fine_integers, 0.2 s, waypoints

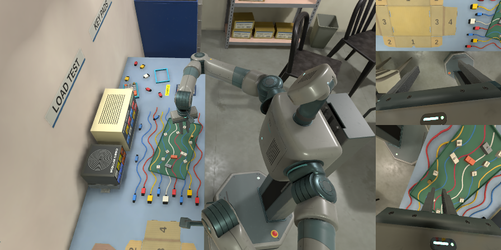R 471 -246 60, 0 0 -100, 98 19 0, 22. L 430 336 273, 0 0 -100, 0 -100 0, 128. Base. Camera 512 476 1119, -5 -58 -81, -100 10 -1
47139,-24551,5968,20006,24174,-24,2200,42959,33621,27318,-31398,-20,23,12800,0,0,0

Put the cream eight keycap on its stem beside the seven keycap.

47852,-17495,5928,19155,24860,-41,2200,42969,33644,27284,-31412,-19,25,12800,3,16,4
